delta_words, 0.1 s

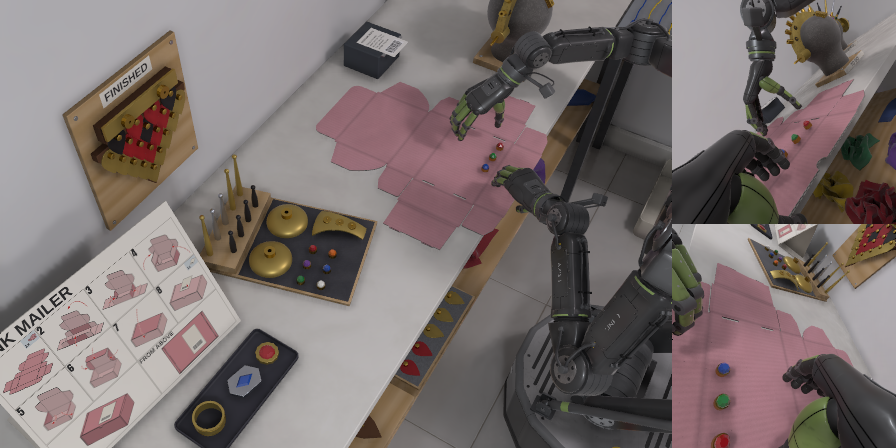R 341 1204 1276, -2 100 5, -92 0 -38, 88, tips 15 -5 125, 21 99 125, 4 98 125, -12 99 122, -28 99 105. L 404 1238 1098, -17 88 44, 34 47 -81, 52, tips 15 -13 124, 21 -80 125, 4 -80 125, -12 -81 122, -27 -83 109. Base. Camera 1262, 0 77 63, 100 0 0

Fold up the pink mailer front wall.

R left 7 up 2 ccw 7 open 1t500499500i500500500m500499500r500500500l500500500 L right 1 down 17 away 1 ccw 1 tipleft 1 close 1t500500500i500499500m500500500r500500500l500500500 B500500500
